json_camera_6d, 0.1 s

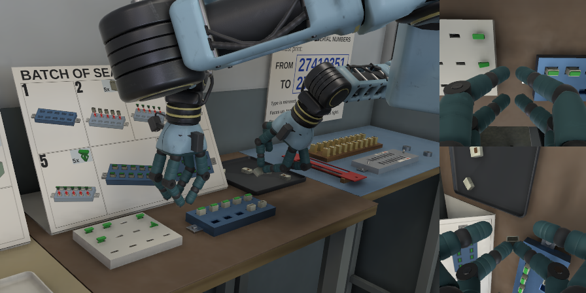R 107 36 1038, -44 69 58, 63 69 -34, 37, tips 19 -26 111, 19 27 111, -19 8 129, -19 -8 129. L -73 85 859, -8 96 27, 73 -13 67, 5, tips 19 11 131, 19 -11 131, -19 -11 131, -19 10 131. Base. Camera 394, 8 -96 -27
{"right": {"position": [0.107, 0.036, 1.038], "rotation": [0.635, -0.214, 0.742, 0.634, 0.694, -0.342], "gripper": 0.037, "thumb": [0.019, -0.026, 0.111], "index": [0.019, 0.027, 0.111], "middle": [-0.019, 0.008, 0.129], "ring": [-0.019, -0.008, 0.129]}, "left": {"position": [-0.073, 0.085, 0.859], "rotation": [-0.682, -0.251, 0.687, 0.727, -0.132, 0.674], "gripper": 0.005, "thumb": [0.019, 0.011, 0.131], "index": [0.019, -0.011, 0.131], "middle": [-0.019, -0.011, 0.131], "ring": [-0.019, 0.010, 0.131]}, "base": [0.000, 0.000, 0.000]}

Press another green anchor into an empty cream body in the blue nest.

{"right": {"position": [0.088, 0.038, 1.003], "rotation": [0.339, -0.526, 0.780, 0.798, 0.599, 0.057], "gripper": 0.036, "thumb": [0.019, -0.026, 0.111], "index": [0.019, 0.026, 0.110], "middle": [-0.019, 0.003, 0.127], "ring": [-0.019, -0.003, 0.127]}, "left": {"position": [-0.104, 0.085, 0.843], "rotation": [-0.683, -0.250, 0.686, 0.726, -0.130, 0.675], "gripper": 0.005, "thumb": [0.019, 0.011, 0.131], "index": [0.019, -0.011, 0.131], "middle": [-0.019, -0.011, 0.131], "ring": [-0.019, 0.010, 0.131]}, "base": [0.000, 0.000, 0.000]}
